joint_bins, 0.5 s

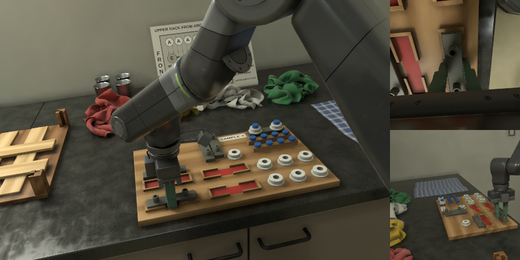R joints -52 54 70 0 56 -51, 474 427 894, 0 1 -100, -97 -23 0, 26. Torso joints 486. Base. Camera -99 319 1375, 88 6 -48, 3 -100 -8

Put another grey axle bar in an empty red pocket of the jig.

130 123 120 128 141 126 86 128 128 128 128
